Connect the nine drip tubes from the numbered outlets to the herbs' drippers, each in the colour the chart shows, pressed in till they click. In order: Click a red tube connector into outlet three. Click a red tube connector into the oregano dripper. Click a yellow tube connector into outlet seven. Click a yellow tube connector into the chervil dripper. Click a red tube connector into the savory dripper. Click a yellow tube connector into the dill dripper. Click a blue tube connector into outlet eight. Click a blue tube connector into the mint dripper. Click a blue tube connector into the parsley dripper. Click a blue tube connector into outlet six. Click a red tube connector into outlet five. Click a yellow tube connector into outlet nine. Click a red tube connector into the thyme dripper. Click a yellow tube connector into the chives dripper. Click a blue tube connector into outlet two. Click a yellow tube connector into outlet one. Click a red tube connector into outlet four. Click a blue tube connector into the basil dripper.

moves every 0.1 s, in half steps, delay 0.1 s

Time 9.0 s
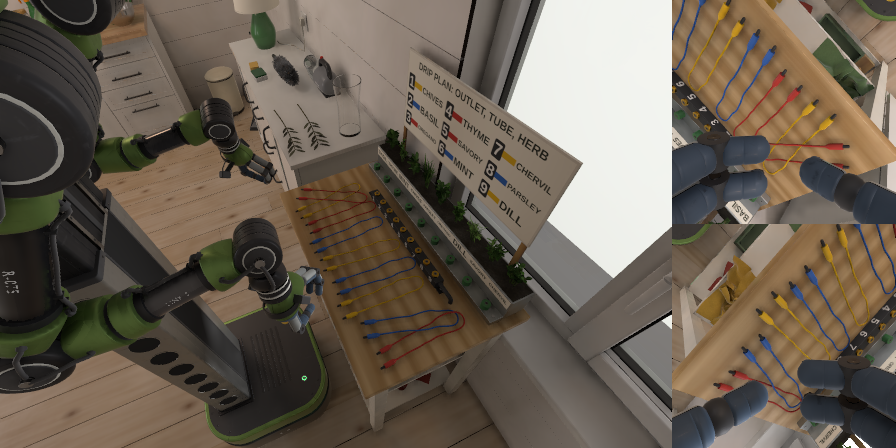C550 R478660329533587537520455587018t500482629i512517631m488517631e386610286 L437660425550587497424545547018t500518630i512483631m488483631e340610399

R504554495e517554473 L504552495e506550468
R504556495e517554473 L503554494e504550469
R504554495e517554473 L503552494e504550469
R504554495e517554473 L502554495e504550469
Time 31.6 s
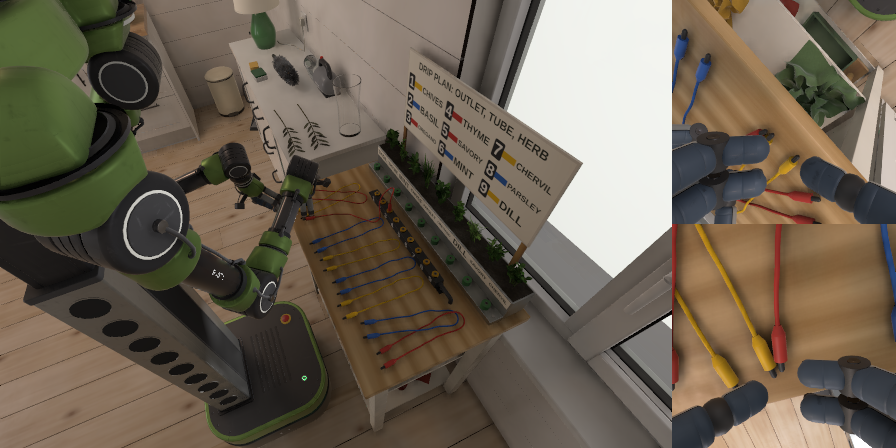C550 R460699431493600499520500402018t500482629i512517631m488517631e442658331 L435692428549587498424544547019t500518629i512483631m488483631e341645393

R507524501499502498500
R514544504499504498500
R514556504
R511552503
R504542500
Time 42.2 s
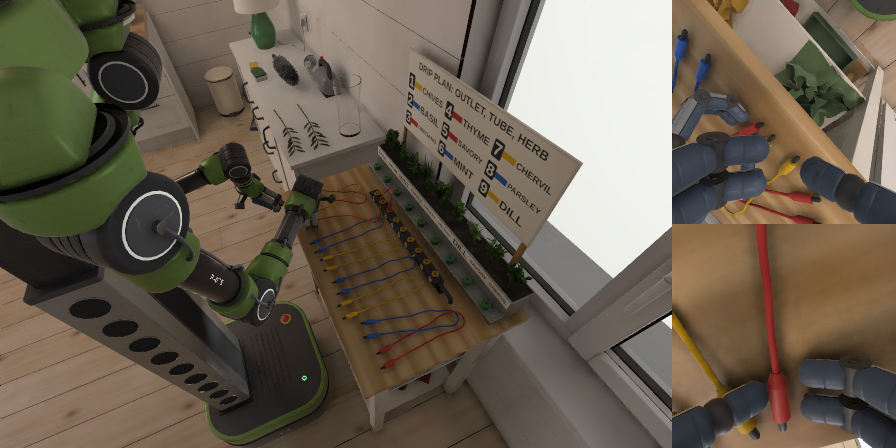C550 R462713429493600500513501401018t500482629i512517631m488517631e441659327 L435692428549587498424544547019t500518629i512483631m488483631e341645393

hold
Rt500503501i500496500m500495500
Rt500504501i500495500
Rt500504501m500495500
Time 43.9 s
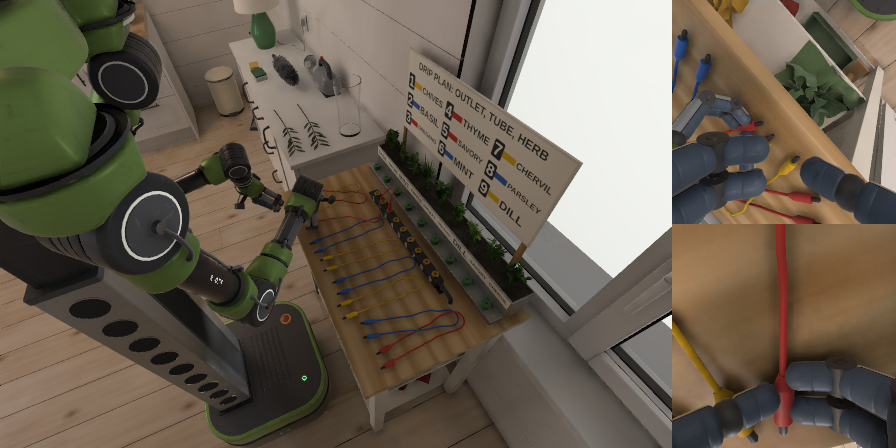C550 R462713428493600499513500401004t500489626i512510629m488510630e441659327 L435692428549587498423544547019t500518629i512483631m488483631e341645393

R501470497
R501464497
R501462497
R501472497
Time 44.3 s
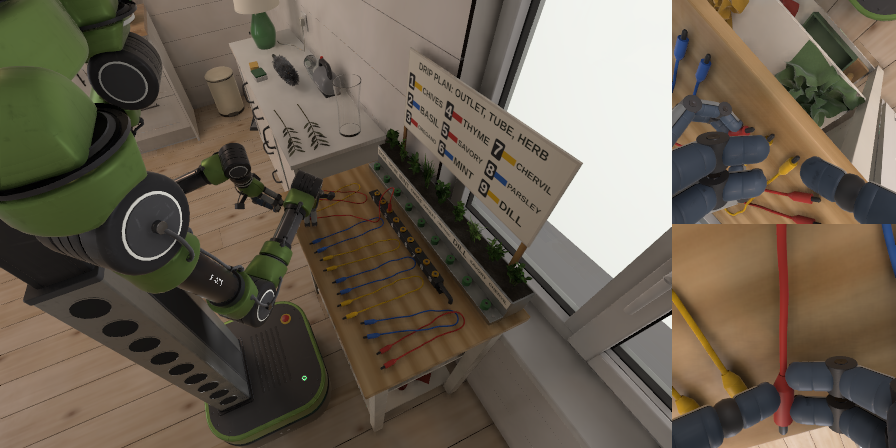C550 R462708428493600500513500401004t500489626i512510629m488510630e441659327 L435692428549587498424544547019t500518629i512483631m488483631e341645393

hold
hold
hold
hold
R499470498506494494500
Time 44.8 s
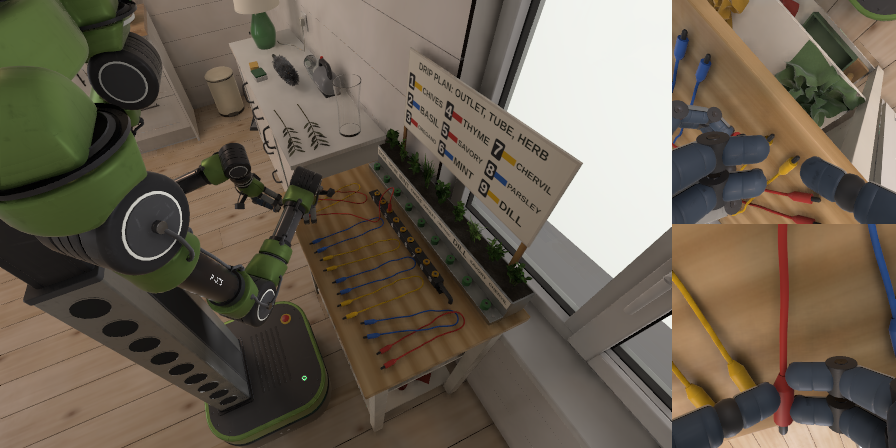C550 R462705428493600499513500401004t500489626i512510629m488510630e441659327 L435692428549587498424544547019t500518629i512483631m488483631e341645393

R500436496514488488500
R508400489524480481500
R523386479529476473500
R555398462527480470500
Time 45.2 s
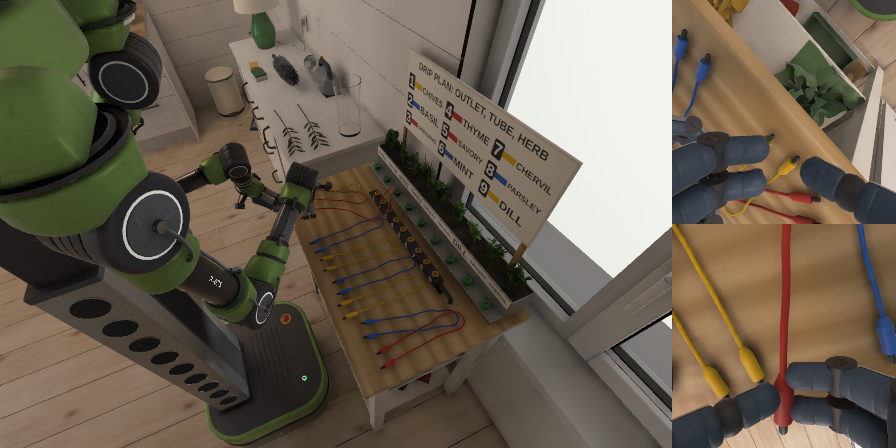C550 R463694428500600508521508403004t500489626i512510629m488510630e440660323 L435692428549587497424545547019t500518629i512483631m488483631e341645393

R586424445521486471500
R611454432511492474500
R624476427505496475500
R628490425499498476500
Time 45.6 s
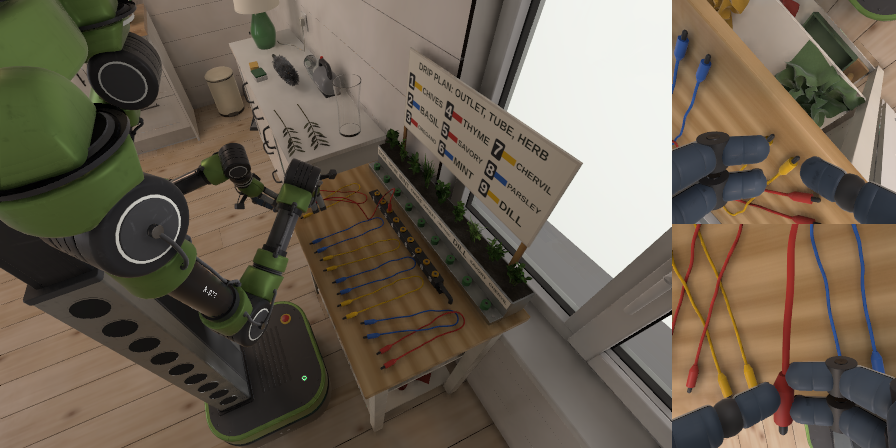C550 R475681421514597520531515406004t500489626i512510629m488510630e439661317 L435692428549587498424545547019t500518629i512483631m488483631e341645393

R630494425497500477500
R631496426495500478500
R632498428496500480500
R634498436496498480500
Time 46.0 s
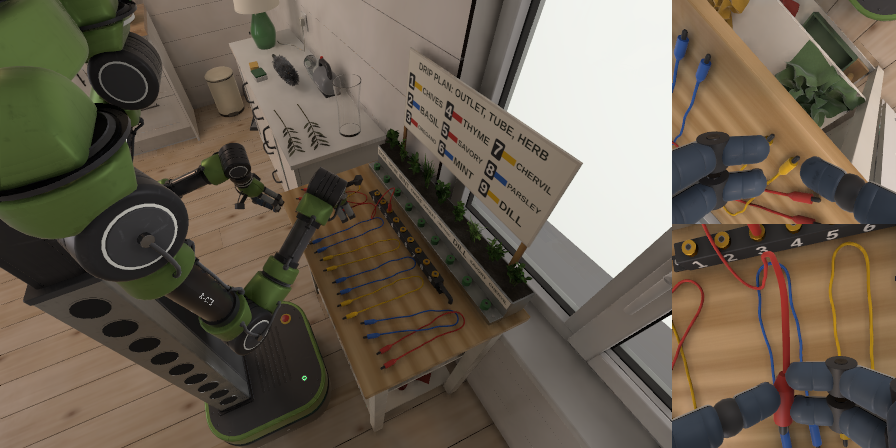C550 R497679408526594520533510406004t500489626i512510629m488510630e440661315 L435692428549587498424545547019t500518629i512483631m488483631e341645393

R638498445494494480500
R644498460492492481500
R646500472492488484500
R648502485491486487500
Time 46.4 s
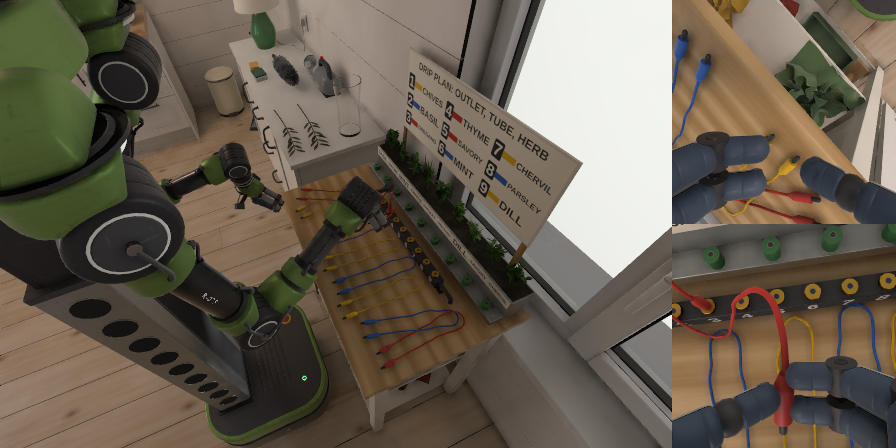C550 R524679398537591518538503407004t500489626i512510629m488510630e450660319 L435692428549587498424545547019t500518629i512483631m488483631e341645393

R642502495495482487500
R614504498508478477500
R582506497527476465500
R554510494543478452500
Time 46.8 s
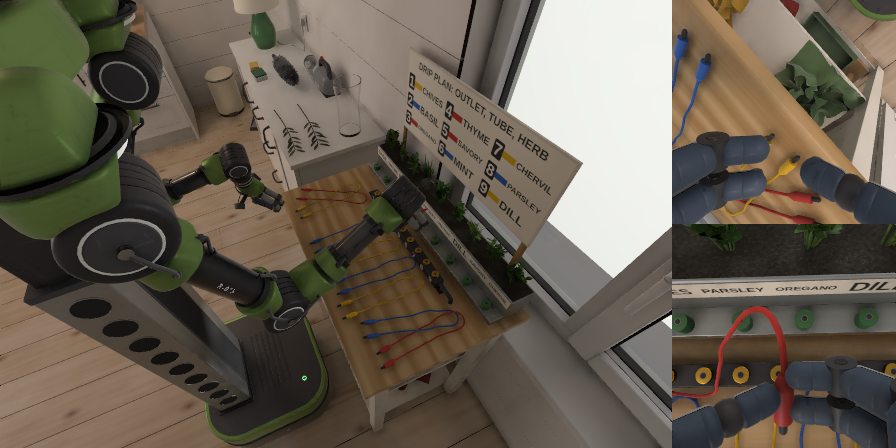C550 R545679398542589520546498411004t500489626i512510629m488510630e461656324 L435692428549587498423544547019t500518629i512483631m488483631e341645393

R540512495551482443500
R536514495552490436500
R537520496550498433500
R538528498542510430500
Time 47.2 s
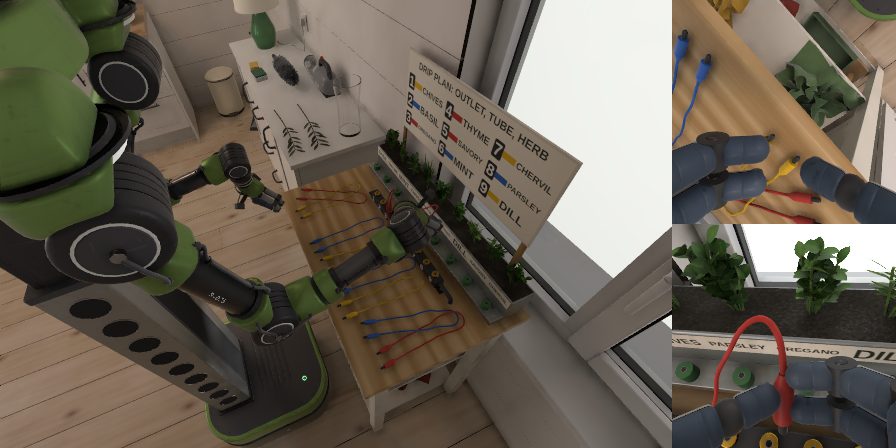C550 R554680398561564547557505418004t500489626i512510629m488510630e454659317 L435692428549587498424544547019t500518629i512483631m488483631e341645393

R536536499534520428500
R527544499519528433500
R517548498507532440500
R509554500498526458500
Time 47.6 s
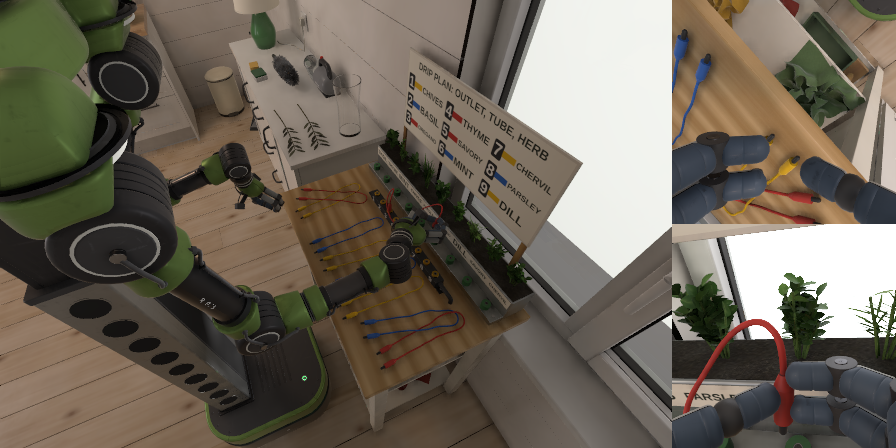C550 R561683399583523550551501414004t500489626i512510629m488510630e448660314 L435692428549587498423544547019t500518629i512483631m488483631e341645393

R504554500493518474500
R504538500
hold
hold
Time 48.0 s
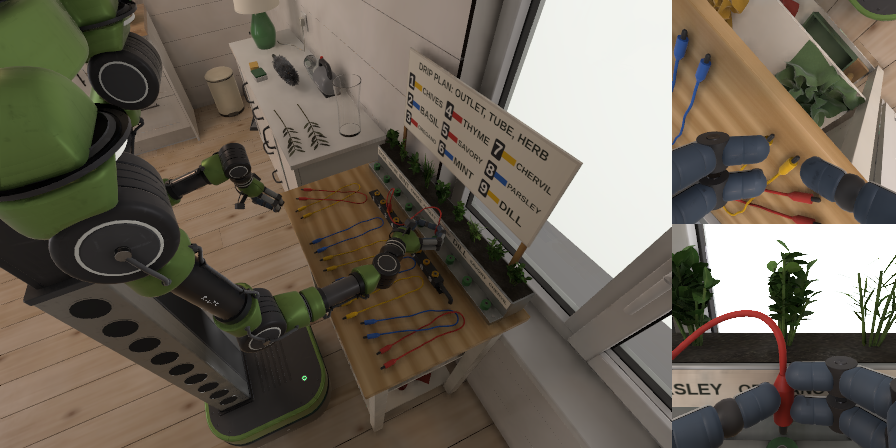C550 R562691399592507539539490409004t500489626i512510629m488510630e449660316 L435692428549587498423544547019t500518629i512483631m488483631e341645393

hold
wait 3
R500502500
R498502501
hold
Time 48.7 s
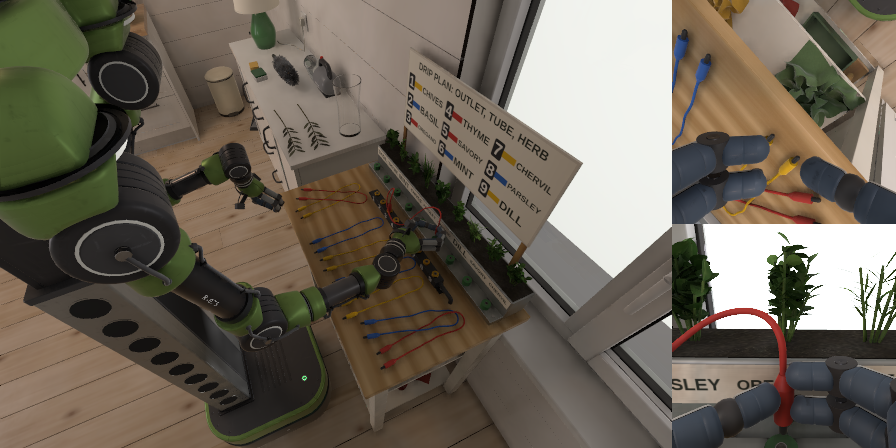C550 R562692399592507539539490409004t500489626i512510629m488510630e449660316 L435692428549587498423544547019t500518629i512483631m488483631e341645393

hold
hold
R498510496
R497516495503500501500
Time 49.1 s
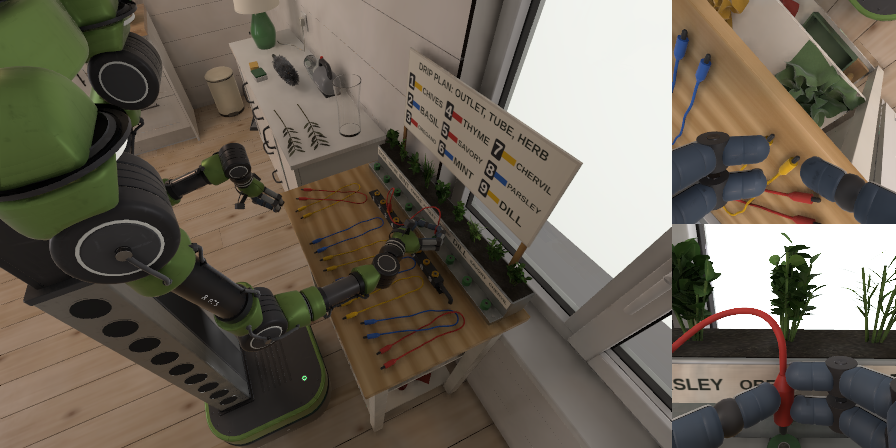C550 R562692399592507539539490409004t500489626i512510629m488510630e449660316 L435692428549587498423544547019t500518629i512483631m488483631e341645393

R497518495
R501516497
R504512498
R504512500
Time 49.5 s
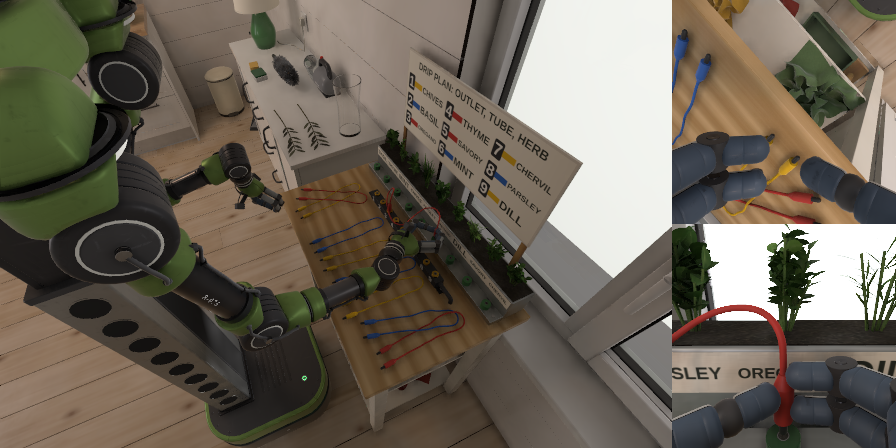C550 R562694399592507539539491408004t500489626i512510629m488510630e449660316 L435692428549587498423544547019t500518629i512483631m488483631e341645393

R504512500
R502512499
R502514499
R499512498
